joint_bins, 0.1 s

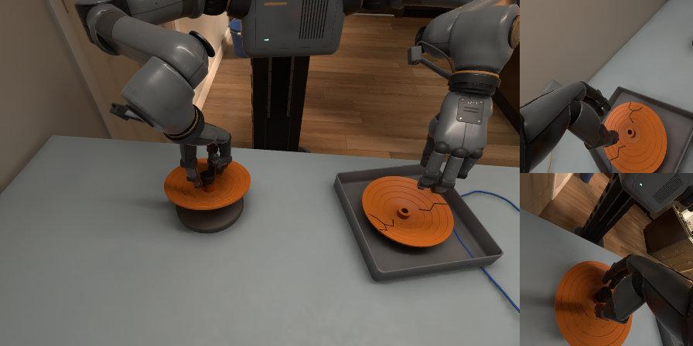R joints 70 65 -57 90 117 -100 -105, 559 -238 80, 21 -3 -98, -82 55 -19, 41, tips 16 19 123, 26 76 124, 6 76 124, -13 40 66. L joints 77 71 -68 109 73 -59 40, 641 151 137, 1 0 -100, -93 37 -1, 40, tips 17 -18 124, 26 -75 124, 6 -75 124, -13 -41 67. Torso joints 516. Base. Camera 976 -170 517, -68 6 -73, 9 100 0

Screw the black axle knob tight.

128 127 128 126 128 126 127 109 128 128 128 128 128 128 128 128 128 128 128 128 128 128 128 128 128 128 128 107 128 128 128 128 128 128 128 128 128 128 128 128 128 128 128 128
